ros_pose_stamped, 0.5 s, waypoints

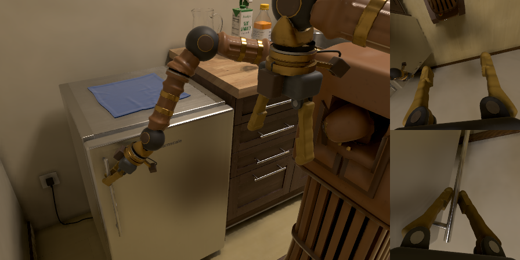R 631 -421 743, 61 -35 -71, 50 87 0, 11. L 424 44 1083, 0 0 -100, 0 100 0, 100. Camera 744 334 1343, -42 -75 -51, -87 49 0
right_pose: {position: {x: 0.6308, y: -0.4206, z: 0.7426}, orientation: {x: 0.237, y: 0.893, z: -0.098, w: 0.370}}
right_gripper: {position: 0.0109}
left_pose: {position: {x: 0.4239, y: 0.0438, z: 1.0829}, orientation: {x: 0.000, y: -1.000, z: -0.002, w: 0.000}}
left_gripper: {position: 0.1000}

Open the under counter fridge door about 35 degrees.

right_pose: {position: {x: 0.6261, y: -0.3779, z: 0.7426}, orientation: {x: 0.198, y: 0.902, z: -0.084, w: 0.374}}
right_gripper: {position: 0.0000}
left_pose: {position: {x: 0.4246, y: 0.0441, z: 1.0823}, orientation: {x: 0.000, y: -1.000, z: -0.002, w: 0.000}}
